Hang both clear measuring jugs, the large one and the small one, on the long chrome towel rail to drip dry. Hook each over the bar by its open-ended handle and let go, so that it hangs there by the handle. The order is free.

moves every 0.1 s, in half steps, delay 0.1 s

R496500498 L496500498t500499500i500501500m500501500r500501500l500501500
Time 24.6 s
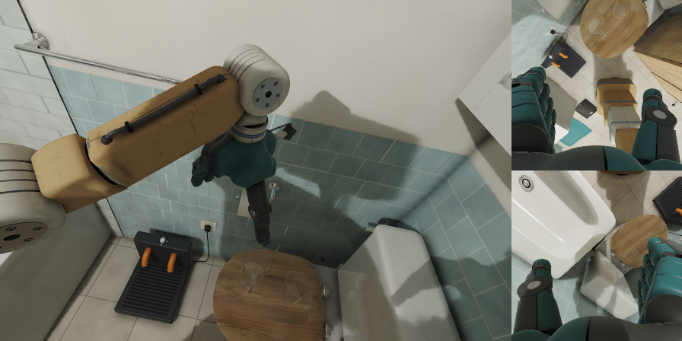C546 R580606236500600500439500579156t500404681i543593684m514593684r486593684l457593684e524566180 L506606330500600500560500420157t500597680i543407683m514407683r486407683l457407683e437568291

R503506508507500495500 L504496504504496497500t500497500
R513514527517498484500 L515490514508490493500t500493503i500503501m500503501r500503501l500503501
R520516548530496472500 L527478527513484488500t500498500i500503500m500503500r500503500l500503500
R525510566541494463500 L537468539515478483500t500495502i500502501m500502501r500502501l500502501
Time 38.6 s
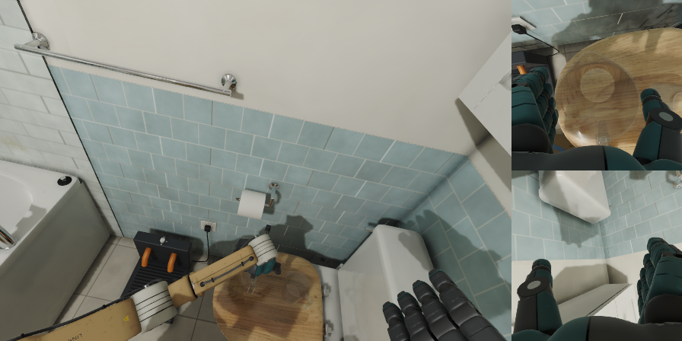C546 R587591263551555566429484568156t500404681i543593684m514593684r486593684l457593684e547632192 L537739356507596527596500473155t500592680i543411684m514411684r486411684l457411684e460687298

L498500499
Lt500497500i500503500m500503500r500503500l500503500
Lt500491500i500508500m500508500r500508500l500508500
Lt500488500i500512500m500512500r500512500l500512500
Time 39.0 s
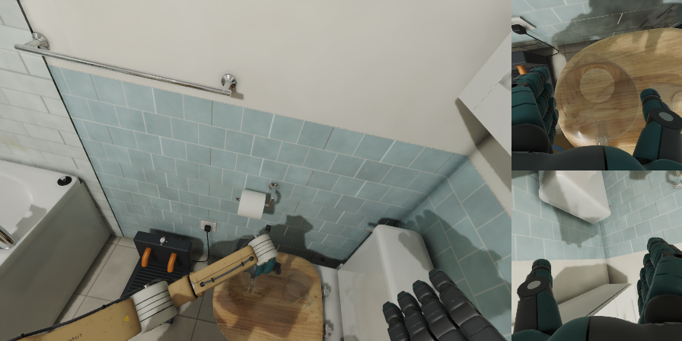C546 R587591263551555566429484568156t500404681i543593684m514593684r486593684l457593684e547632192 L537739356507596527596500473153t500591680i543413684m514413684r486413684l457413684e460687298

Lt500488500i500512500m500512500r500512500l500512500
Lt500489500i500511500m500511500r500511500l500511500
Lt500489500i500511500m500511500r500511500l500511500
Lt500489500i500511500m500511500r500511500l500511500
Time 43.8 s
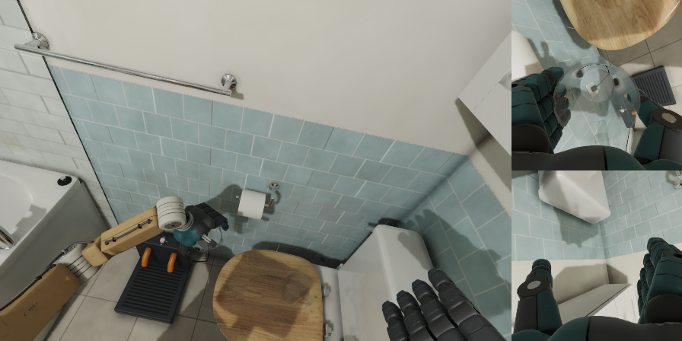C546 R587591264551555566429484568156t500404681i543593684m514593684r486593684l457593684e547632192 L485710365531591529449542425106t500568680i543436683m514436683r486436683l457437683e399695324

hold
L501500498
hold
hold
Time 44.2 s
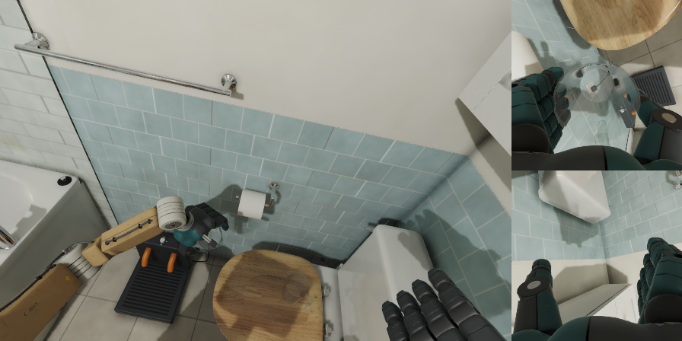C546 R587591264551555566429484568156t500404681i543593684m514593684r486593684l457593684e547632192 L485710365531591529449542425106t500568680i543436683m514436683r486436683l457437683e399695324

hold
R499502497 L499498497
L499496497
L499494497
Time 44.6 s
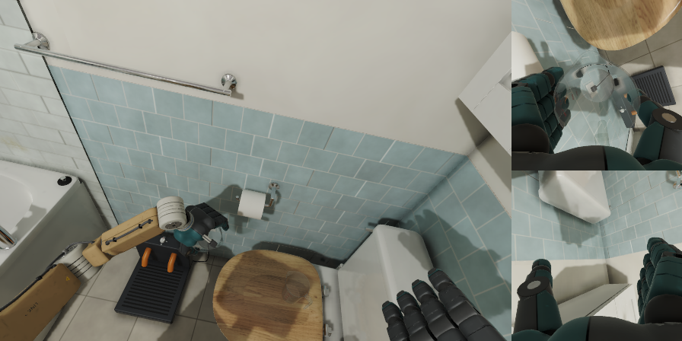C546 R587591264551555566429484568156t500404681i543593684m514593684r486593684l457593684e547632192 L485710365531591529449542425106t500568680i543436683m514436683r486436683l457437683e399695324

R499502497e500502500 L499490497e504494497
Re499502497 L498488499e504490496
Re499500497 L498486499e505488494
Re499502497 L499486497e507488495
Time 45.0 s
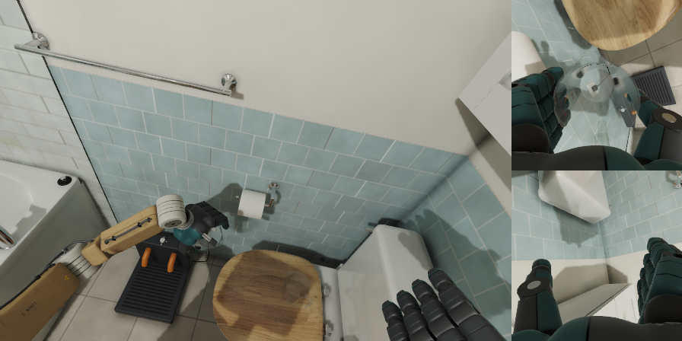C546 R587591264551555566429484568156t500404681i543593684m514593684r486593684l457593684e547632192 L485707365531590529449542425106t500568680i543436683m514436683r486436683l457437683e399694324

Re499500497 L501482498501500498500e507486495
Re499500497 L499478497e507484495
Re498500495 L499476497e508480493
Re498500495 L499476497e511478492
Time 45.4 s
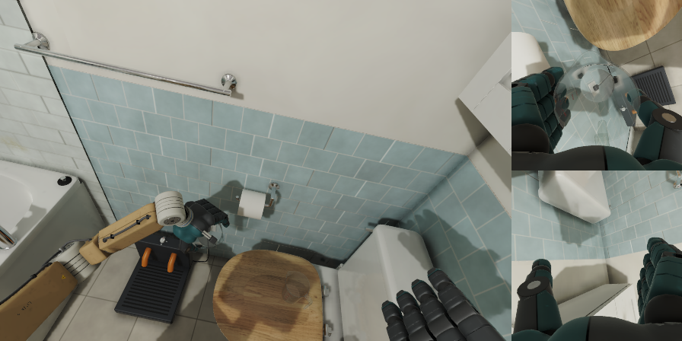C546 R587591264551555566429484568156t500404681i543593684m514593684r486593684l457593684e547632191 L485703365532590529449542425106t500568680i543436683m514436683r486436683l457437683e399690323

R500504496e498498495 L498472499e511476492
Re496500494 L498472499e511474492
Re496498494 L499468497e511472492
Re495496493 L499468497e509470491
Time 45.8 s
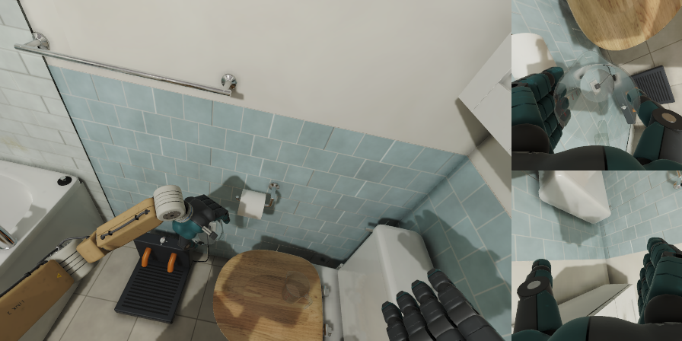C546 R587591264551555566429484568156t500404681i543593684m514593684r486593684l457593684e546632189 L485697365531590529449542425106t500568680i543436683m514436683r486436683l457437683e400685322

Re495496493 L499466497e510468489
Re495496493 L499464497e510466489
Re493496492 L499462497e509464491
Re493496492 L499460497e509462491
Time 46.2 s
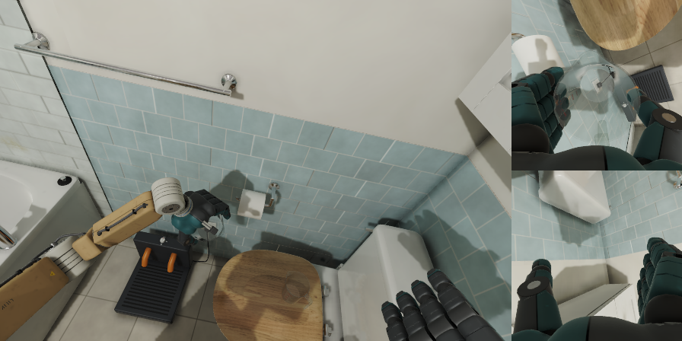C546 R587591264551555566429484568156t500404681i543593684m514593684r486593684l457593684e546631187 L485690365532590529449542425106t500568680i543436683m514436683r486436683l457437683e401678320

Re493494492 L499458497e509460491
Re490494493 L496460498e509460491
Re490494493 L498458499e509458491
Re490494493 L499456497e511458492
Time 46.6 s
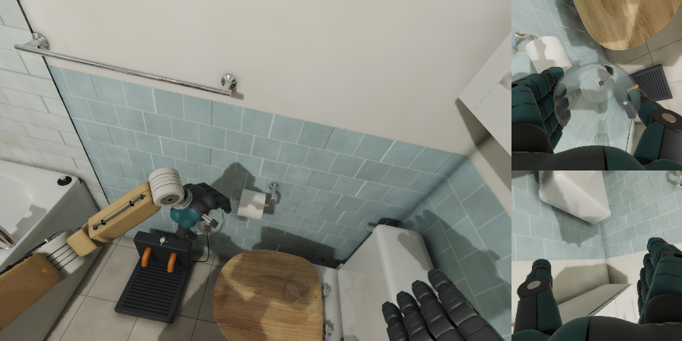C546 R587591264551555566429484568156t500404681i543593684m514593684r486593684l457593684e544630185 L485681365531590529449542425106t500568680i543436683m514436683r486436683l457437683e402669318

Re490494493 L499454497e511458492
Re490494493 L499454497e510456494
Re488494494 L499452497e510456494
Re488494494 L499456497e510458494
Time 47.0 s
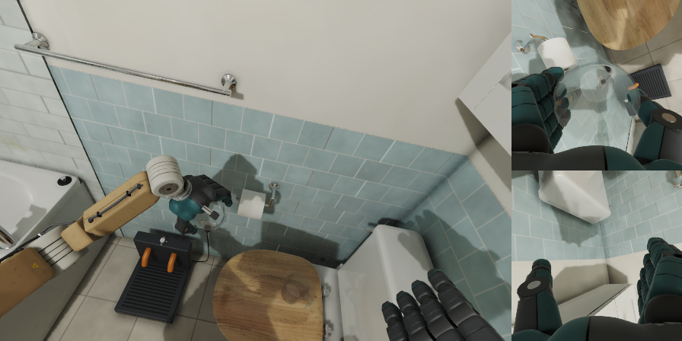C546 R587591264551555566429484568156t500404681i543593684m514593684r486593684l457593684e542628183 L485671365532590529449542425106t500568680i543436683m514436683r486436683l457437683e402660317

Re488494494 L499462497e508460493
Re488492494 L499462497e508460493
Re488492494 L499460497e508458493
Re485492495 L499458497e508458493
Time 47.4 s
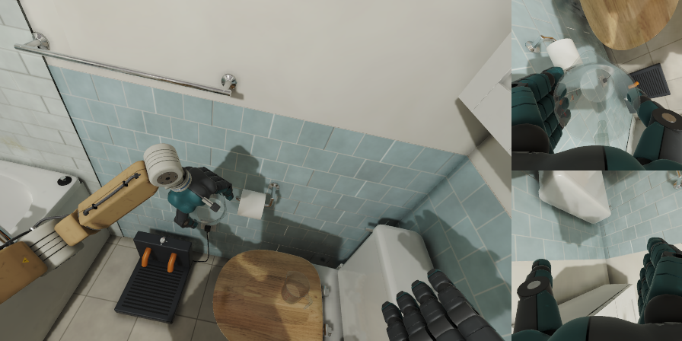C546 R587591264551555566429484568156t500404681i543593684m514593684r486593684l457593684e540627181 L485662365532590529449542425106t500568680i543436683m514436683r486436683l457437683e403651316

Re485492495 L499460497e508458493
Re485492495 L498458499e507458495
R497502496e485492495 L498460499e507458495
Re485490495 L499460497e507458495
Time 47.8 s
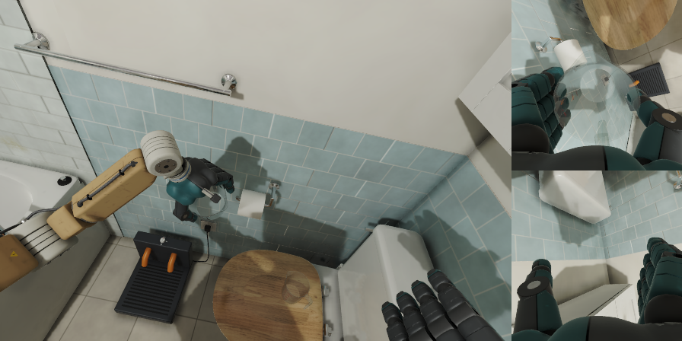C546 R587591264551555566429484568156t500404681i543593684m514593684r486593684l457593684e537625179 L485653365531590529449542425106t500568680i543436683m514436683r486436683l457437683e404642315

Re485490495 L499460497e508458493
Re485488495 L499460497e507458495
R499500497e482488495 L499460497e507458495
Re482488495 L497456496e507456495
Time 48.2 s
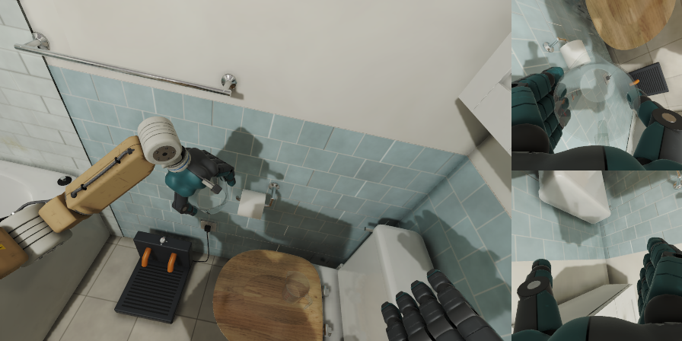C546 R587591264551555566429484568156t500404681i543593684m514593684r486593684l457593684e534623177 L485645365532590529449542425106t500568680i543436683m514436683r486436683l457437683e404633314

Re482488495 L497454496e508454497
Re482488495 L499458497e509456496
Re482486495 L499462497e509458496
Re482486495 L499462497e507458495
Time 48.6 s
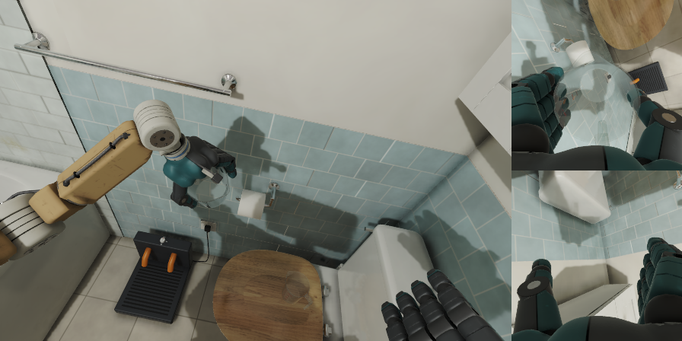C546 R587591264551555566429484568156t500404681i543593684m514593684r486593684l457593684e530621175 L485636365531590529449542425106t500568680i543436683m514436683r486436683l457437683e404624313

Re480486495 L499460497e507458495
Re480484495 L499462497e507458495
R497500496e480484495 L497464496e507458495
Re482484495 L497466496e506460496
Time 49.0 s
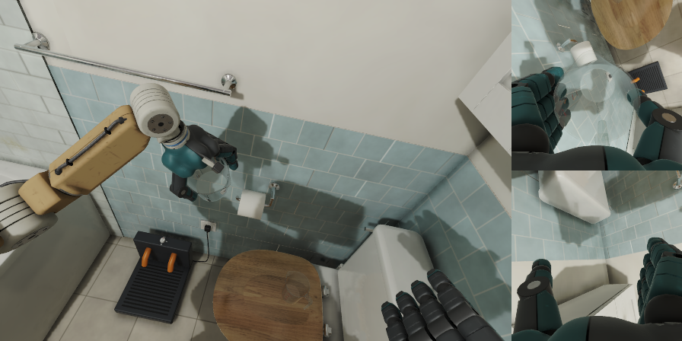C546 R587591264551555566429484568156t500404681i543593684m514593684r486593684l457593684e526618173 L485628365531590529449542425106t500568680i543436683m514436683r486436683l457437683e404615312

Re484486496 L499468497e506464496
Re486488497 L499470497e508466497
Re487486498 L499470497e507468499
Re487488498 L499472497e507470499
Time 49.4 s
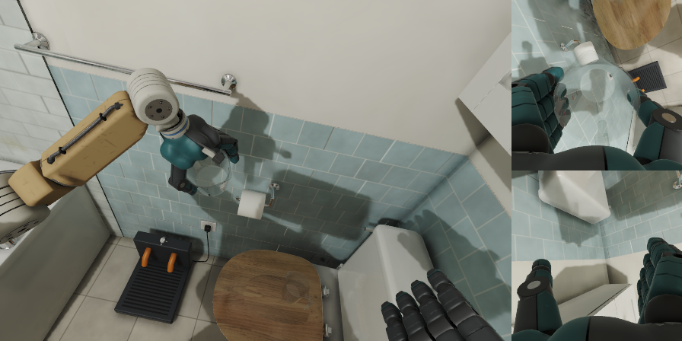C546 R587591264551555566429484568156t500404681i543593684m514593684r486593684l457593684e522616172 L485621365531590529449542425106t500568680i543436683m514436683r486436683l457437683e404607311

Re489488499 L499476497e507474499
Re491490500 L497478496e507476499
Re491490500 L497480496e507478499
Re493490501 L499482497e507480499
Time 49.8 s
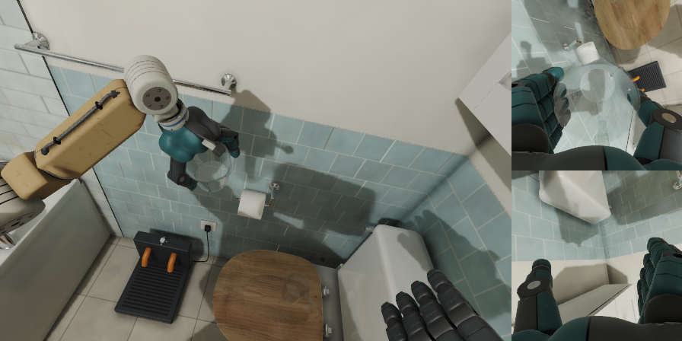C546 R587591264551555566429484568156t500404681i543593684m514593684r486593684l457593684e520613171 L485616365531590529449542425106t500568680i543436683m514436683r486436683l457437683e404602311

L499484497e507482499
L499486497e509484500
L499488497e507488499
L499492497
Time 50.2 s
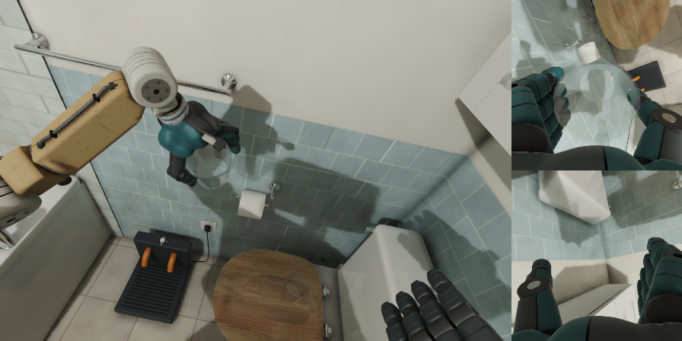C546 R587591264551555566429483568156t500404681i543593684m514593684r486593684l457593684e518612170 L485613365531590529449542425106t500568680i543436683m514436683r486436683l457437683e404599311

R499498497
hold
hold
L475498510502506505500
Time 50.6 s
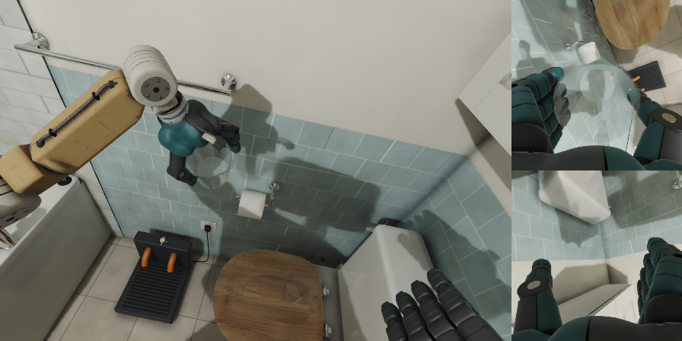C546 R587591264551555566429483568156t500404681i543593684m514593684r486593684l457593684e518612170 L485613365532590529449542425106t500568680i543436683m514436683r486436683l457437683e404598311

L449500521504514509500
L420500534507524513500
L401498540509530518500
L389494543510532521500
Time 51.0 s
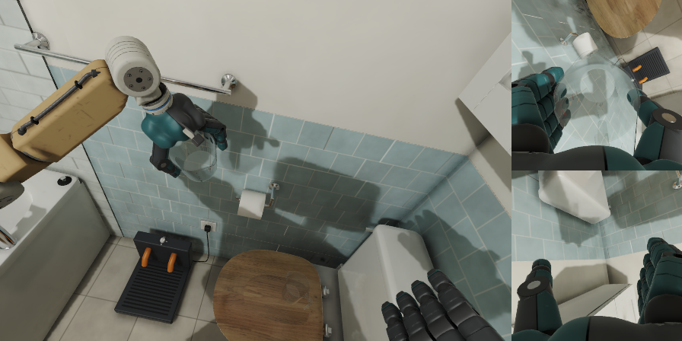C546 R587591264551555566429483568156t500404681i543593684m514593684r486593684l457593684e518612170 L473613371528591529436541434106t500568680i543436683m514436683r486436683l457437683e396596314

L386490539509534522500
L385482532506538523500
L385476527506538523500
L384470522507538526500
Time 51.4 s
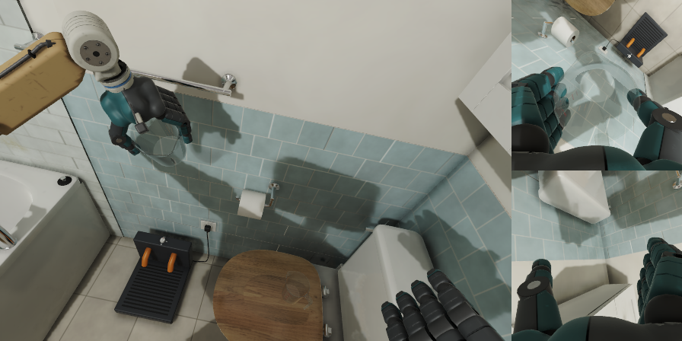C546 R587591264551555566429483568156t500404681i543593684m514593684r486593684l457593684e518612170 L448610379521594528415532458106t500568680i543436683m514436683r486436683l457437683e376588319

L385464516507540526500
L386456508504544527500
L389450502503546529500
L395444494502546528500
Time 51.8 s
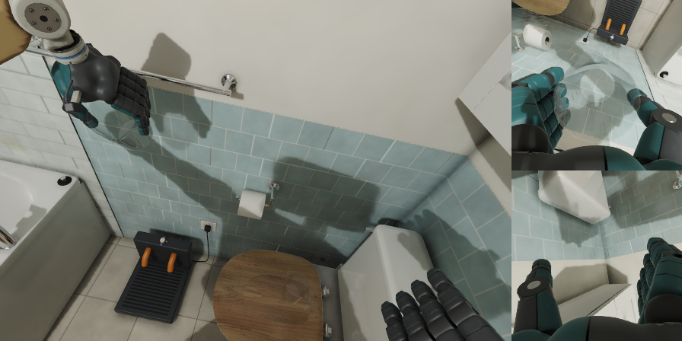C546 R587591264551555566429483568156t500404681i543593684m514593684r486593684l457593684e518612170 L423602383512596527402515489106t500568680i543436683m514436683r486436683l457437683e357574319

L405442488500546527500
L424448486499538524500
L446460486499528520500
L471478490499514511500
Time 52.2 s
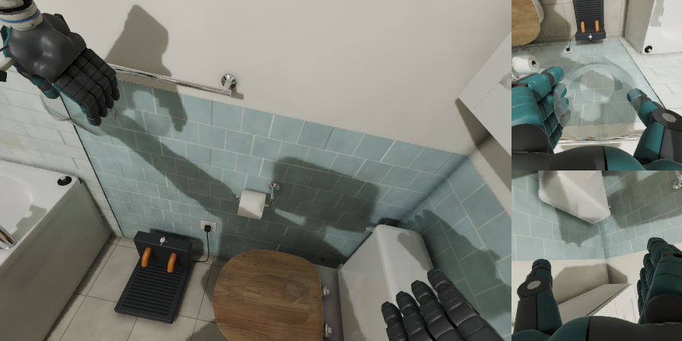C546 R587591264551555566429483568156t500404681i543593684m514593684r486593684l457593684e518612170 L405591381503597525402497521106t500568680i543436683m514436683r486436683l457437683e343555316

L490492493500504504500
hold
hold
hold
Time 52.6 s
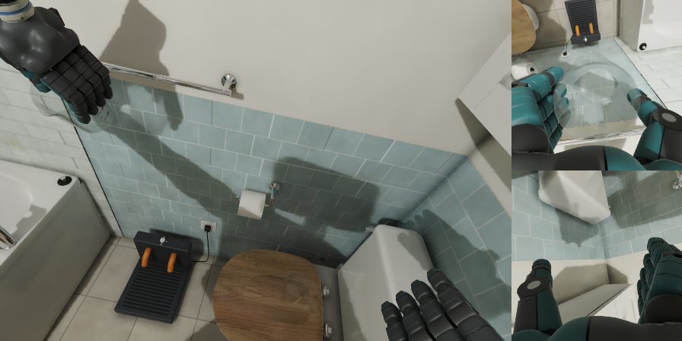C546 R587591264551555566429484568156t500404681i543593684m514593684r486593684l457593684e518612170 L403589381500597525404494526106t500568680i543436683m514436683r486436683l457437683e342552315

L497498496
L494492499
L487480503
L481462506
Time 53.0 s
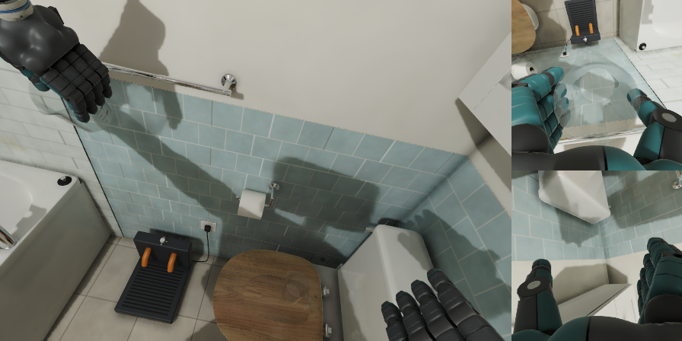C546 R587591264551555566429484568156t500404681i543593684m514593684r486593684l457593684e518612170 L402588381500597525403494525106t500568680i543436683m514436683r486436683l457437683e342552315

L475448510
L470440514
L470438516503498499500
L473446513
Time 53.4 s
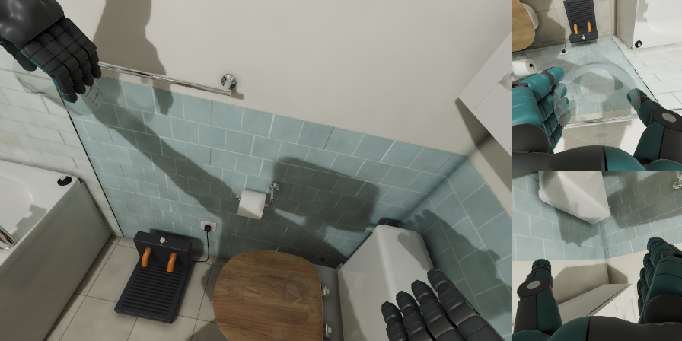C546 R587591264551555566429484568156t500404681i543593684m514593684r486593684l457593684e518612170 L397577385501597525403494526106t500568680i543436683m514436683r486436683l457437683e343548315

L478458509
L487474504
hold
hold
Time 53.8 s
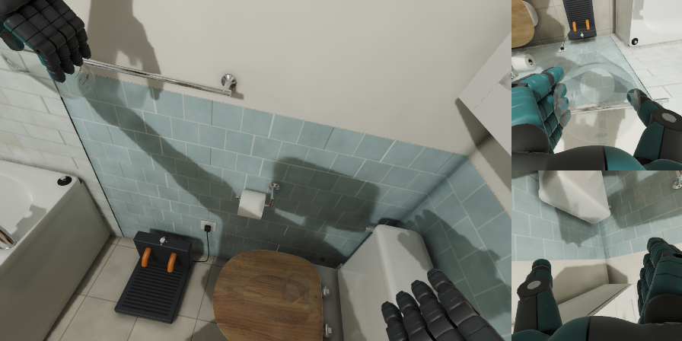C546 R587591264551555566429484568156t500404681i543593684m514593684r486593684l457593684e518612170 L393569388501597525403495525106t500568680i543436683m514436683r486436683l457437683e345546316

L498500495
hold
hold
hold
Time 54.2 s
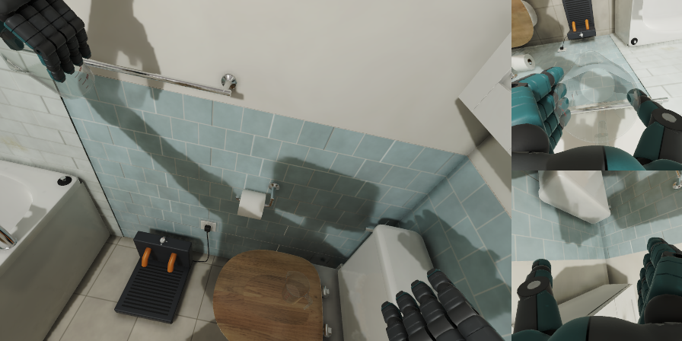C546 R587591264551555566429484568156t500404681i543593684m514593684r486593684l457593684e518612170 L393569387501597525403494525106t500568680i543436683m514436683r486436683l457437683e346546316

L499498493
L497498492
hold
hold
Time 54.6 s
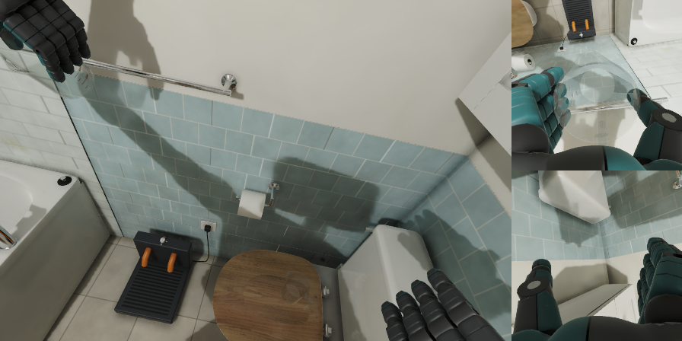C546 R587591264551555566429484568156t500404681i543593684m514593684r486593684l457593684e518612170 L393569387500597526403494525106t500568680i543436683m514436683r486436683l457437683e345545316

hold
L502510505
L503520517
L505530525
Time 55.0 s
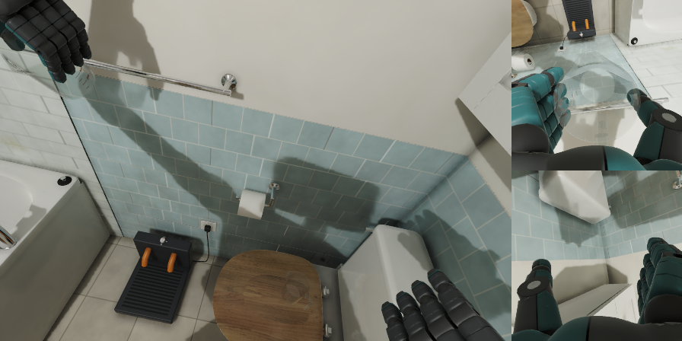C546 R587591264551555566429484568156t500404681i543593684m514593684r486593684l457593684e518612170 L394570389501597525403494525106t500568680i543436683m514436683r486436683l457437683e346546316

L503536529500500500500
L503540526
L503542521
L502542519
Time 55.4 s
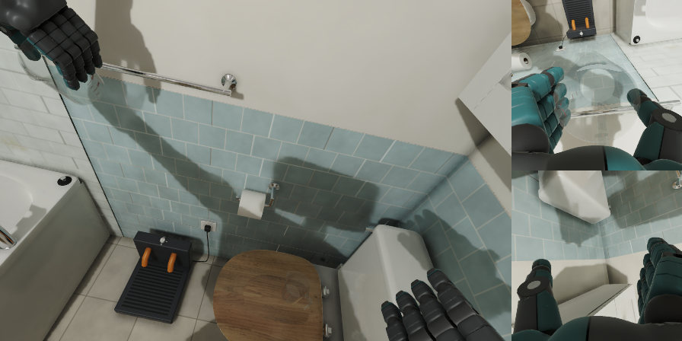C546 R587591264551555566429484568156t500404681i543593684m514593684r486593684l457593684e518612170 L395578395501597525403495525106t500568680i543436683m514436683r486436683l457437683e351553319

L503542517
L503542517
L502542519
L502542519
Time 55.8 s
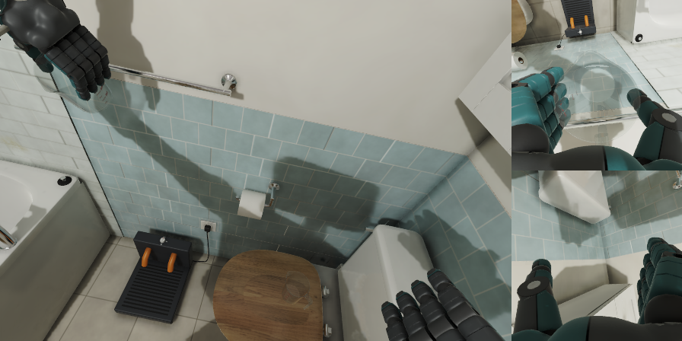C546 R587591264551555566429484568156t500404681i543593684m514593684r486593684l457593684e518612170 L395588400501597525403494525106t500568680i543436683m514436683r486436683l457437683e354558320

L503540517
L503536513
L502530510
L500524504
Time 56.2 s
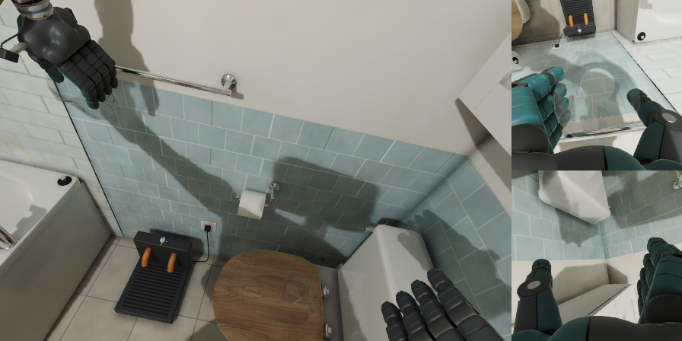C546 R587591264551555566429484568156t500404681i543593684m514593684r486593684l457593684e518612170 L396596405501597525403494525106t500568680i543436683m514436683r486436683l457437683e357563321

L499518502
L500512500
L501508498
hold
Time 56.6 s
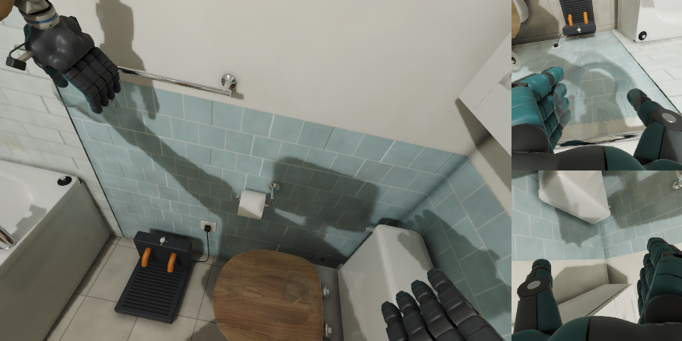C546 R587591264551555566429484568156t500404681i543593684m514593684r486593684l457593684e518612170 L396600406501597525403494525106t500568680i543436683m514436683r486436683l457437683e358565321

hold
hold
L498502495t500486500i500506500m500506500r500506500l500506500
Lt500499500i500499500m500499500r500499500l500499500
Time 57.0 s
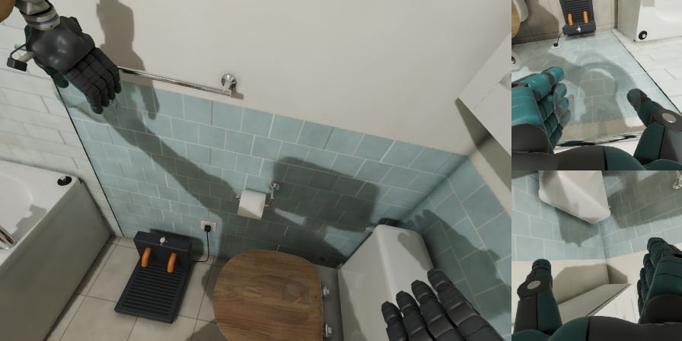C546 R587591264551555566429484568156t500404681i543593684m514593684r486593684l457593684e518612170 L396600406501597525403494525106t500568680i543436683m514436683r486436683l457437683e358565321

Lt500501500
Lt500501500i500498500m500498500r500498500l500498500
Lt500502500i500498500m500498500r500498500l500498500
Lt500502500i500497500m500497500r500497500l500497500
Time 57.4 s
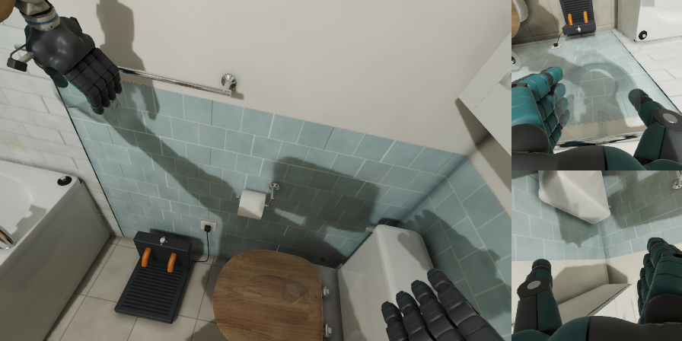C546 R587591264551555566429484568156t500404681i543593684m514593684r486593684l457593684e518612170 L396601406501597525403494525110t500570680i543434683m514434683r486434683l457434683e358566321

Lt500509500i500492500m500491500r500491500l500492500
Lt500514500i500487500m500484500r500487500l500487500
L499498497t500518500m500488500
Lt500514501i500484500m500483500r500484500l500484500
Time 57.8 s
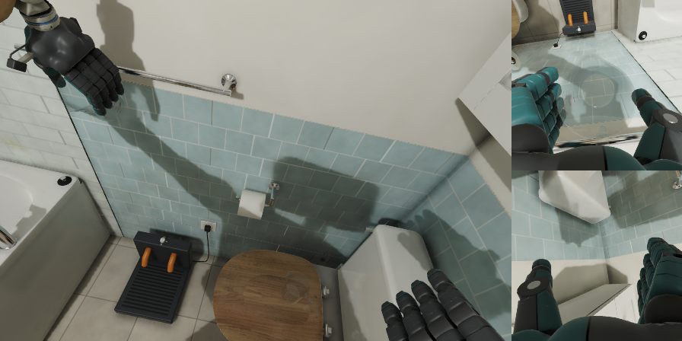C546 R587591264551555566429484568156t500404681i543593684m514593684r486593684l457593684e518612170 L396601406501597525403494525128t500578680i543425684m514425684r486425684l457425684e358566321

Lt500509501i500488500m500488500r500488500l500488500
Lt500506500i500492500m500492500r500492500l500492500
Li500497500m500497500r500497500l500497500
hold
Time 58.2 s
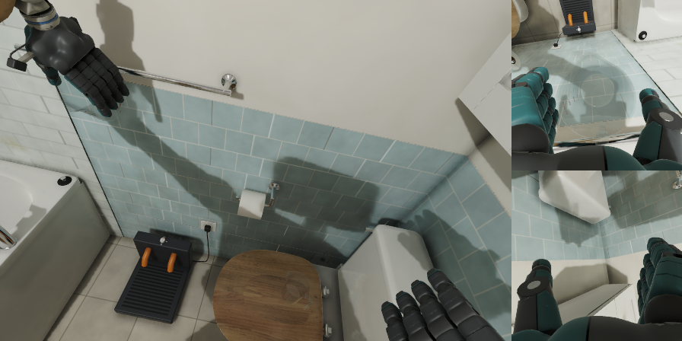C546 R587591264551555566429484568156t500404681i543593684m514593684r486593684l457593684e518612170 L396600406501597525403494525154t500591681i543411684m514411684r486411684l457411684e358566321

hold
hold
L500496496
L499490493
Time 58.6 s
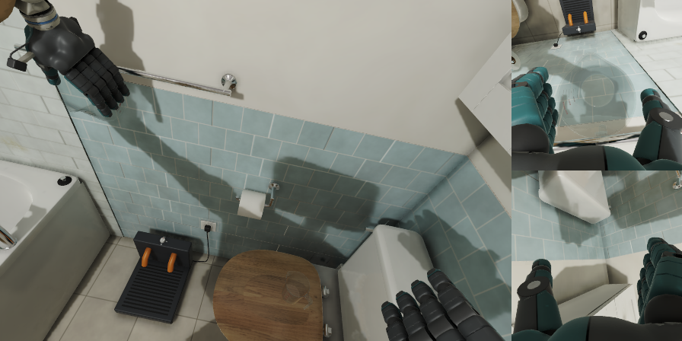C546 R587591264551555566429484568156t500404681i543593684m514593684r486593684l457593684e518612170 L396600406501597525403494525156t500592680i543411684m514411684r486411684l457411684e358566321

L498480490
L499472488
L498460486
L497448483
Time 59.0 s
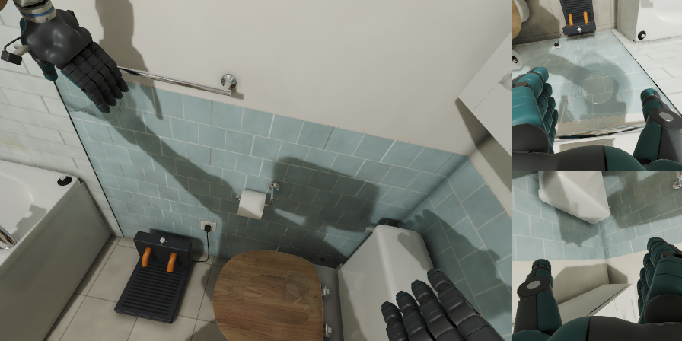C546 R587591264551555566429484568156t500404681i543593684m514593684r486593684l457593684e518612170 L396596405501597525403494525156t500592680i543411684m514411684r486411684l457411684e358564321

L499434479
L499422475
L498424477
L497440479
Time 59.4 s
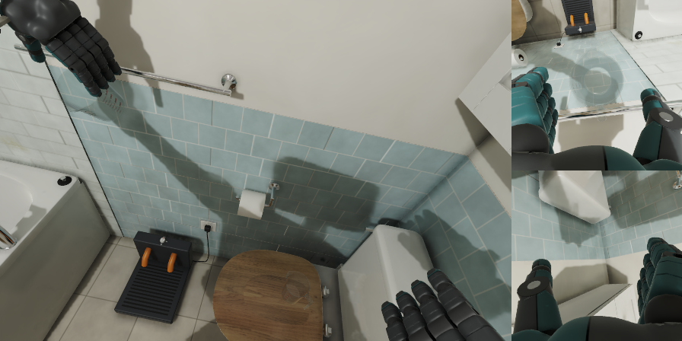C546 R587591264551555566429484568156t500404681i543593684m514593684r486593684l457593684e518612170 L396580401501597526403494525156t500592680i543411684m514411684r486411684l457411684e358558321

L498464486
L497486492
hold
hold
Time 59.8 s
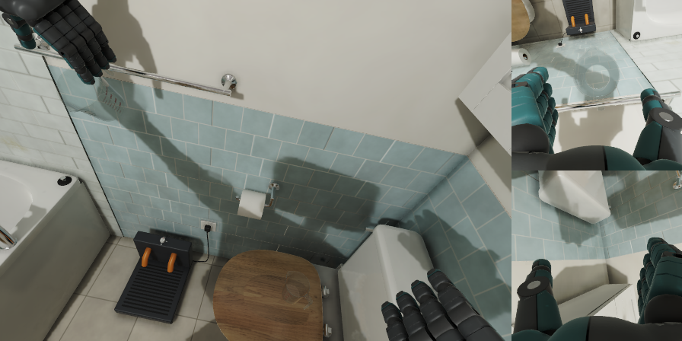C546 R587591264551555566429484568156t500404681i543593684m514593684r486593684l457593684e518612170 L396574399501597525403494525156t500592680i543411684m514411684r486411684l457411684e359554322

hold
R500500496501502498500 L524494497500500491500t500494500i500505500m500505500r500505500l500505500
L553486498501498480500t500489500i500511500m500511500r500511500l500511500
R499502497503500499500 L582482497498496472500t500494501i500501500m500501500r500501500l500501500
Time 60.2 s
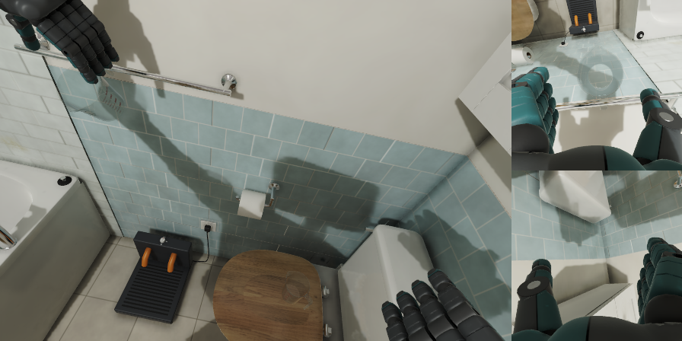C546 R587591264552554566429484569156t500404681i543593684m514593684r486593684l457593684e518612170 L399573399505597525403499525151t500590681i543413684m514413684r486413684l457413684e360554322

R499502497503500499500 L602484493496492469500t500489503i500503501m500503501r500503501l500503501
R499502497 L615486489492490467500t500498500i500502500m500502500r500502500l500502500
R496502498501500498500 L618488483488490465500t500497499
L618490479485488468500
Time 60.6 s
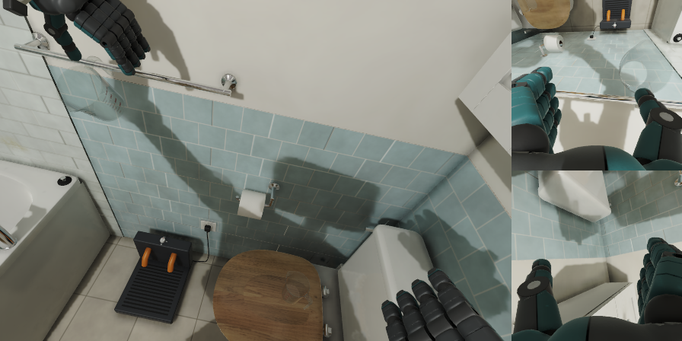C546 R587591264552553567429484569156t500404681i543593684m514593684r486593684l457593684e517613170 L422570398526594521404522518138t500582682i543418684m514418684r486418684l457418684e371555324

R496502498501500498500 L616492474481486470500i500503499m500503499r500503499l500503499
R499502497503502499500 L617492467480486472500t500495501i500502500m500502500r500502500l500502500
R499502497503502499500 L615492464480486474500t500485503i500506501m500506501r500506501l500506501
R496500498502500496500 L612490460476486477500t500498500i500501500m500501500r500501500l500501500
